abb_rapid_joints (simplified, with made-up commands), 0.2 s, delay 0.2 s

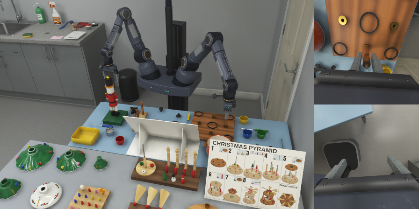R joints 10 2 -23 127 -24 42 -17, 272 -379 891, 0 0 -100, 0 -100 0, 110. L joints 40 27 -9 86 -11 54 60, 365 564 866, 0 -1 -100, -98 -21 0, 26. Torso joints 477. Base. Camera 1705 822 1902, -71 -40 -58, -45 89 -6
T_ROB_R: MoveAbsJ [10.4,1.5,-23.1,127.4,-24.3,42.5,-16.6], v10, fine, tool0;
T_ROB_R: g_MoveTo 110.0;
T_ROB_L: MoveAbsJ [40.3,27.1,-8.8,85.5,-11.4,53.5,60.1], v10, fine, tool0;
T_ROB_L: g_MoveTo 25.9;
Set_torso [476.8];
Set_base [0.0,0.0,0.0];

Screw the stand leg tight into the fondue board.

T_ROB_L: MoveAbsJ [32.1,28.1,-20.8,85.5,-3.7,53.1,106.2], v300, fine, tool0;
